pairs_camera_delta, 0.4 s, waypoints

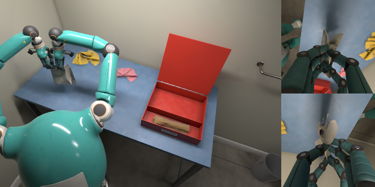R -498 -170 1103, -22 61 76, 1 78 -63, 0, tips 0 -6 144, 12 13 144, -12 7 147. L -558 -175 1100, 8 62 78, 0 -78 62, 0, tips 0 6 145, 12 -7 146, -12 -6 147. Base. Camera 1053, 7 -60 -79

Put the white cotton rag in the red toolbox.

R: position x=+1 y=+0 z=+0 rotation rx=+0.0 ry=+0.3 rz=+0.1 thumb thumb_x=+0 thumb_y=+12 thumb_z=-6 index index_x=+0 index_y=-5 index_z=-2 middle middle_x=+0 middle_y=-14 middle_z=-7 | L: position x=+0 y=+0 z=+0 rotation rx=-0.1 ry=+0.4 rz=+0.4 grip=+1 thumb thumb_x=+0 thumb_y=-13 thumb_z=-7 index index_x=+0 index_y=+10 index_z=-4 middle middle_x=+0 middle_y=+14 middle_z=-6 | base forward=-3 left=-7 turn_left=-0.6
